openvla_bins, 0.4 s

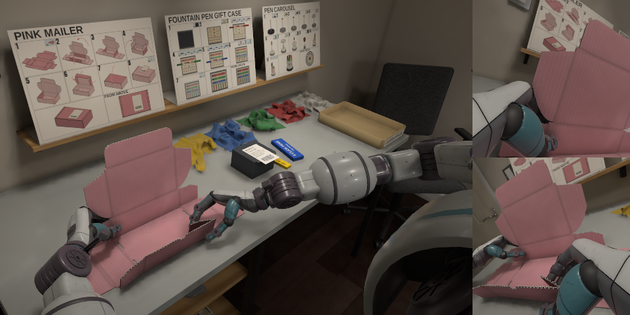R -92 198 1044, -61 75 -23, -72 -42 55, 40, tips 21 28 153, 29 88 155, 6 88 155. L -327 179 1014, 41 14 90, 69 60 -40, 0, tips 18 -47 152, 26 -66 154, 4 -62 153. Base. Camera 763, 10 -85 -52

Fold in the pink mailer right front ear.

126 127 129 128 128 128 61 128 133 128 128 128 128 128 124 128 128 128 128 128 128 128 0 128 128 128 128 128 128 128 128 128 128 128 128
